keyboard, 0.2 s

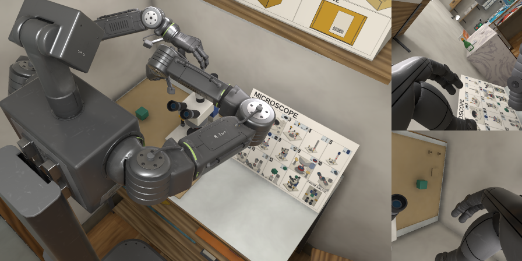R -98 846 904, 44 68 59, -90 36 25, 53, tips 12 7 105, 20 72 106, 5 72 105, -9 34 55, -18 33 50. L -1 829 925, 36 91 -21, -79 42 45, 44, tips 12 -11 104, 20 -68 105, 5 -67 105, -8 -34 55, -18 -33 50. Base. Camera 1278, 0 78 62, 100 0 0

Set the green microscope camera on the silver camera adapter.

R> d18 f20 s6 k2 e3 j6 z9 thumb 0 -6 0 index -1 7 0 middle 0 6 0 L> index 0 -1 0 middle 0 -2 0
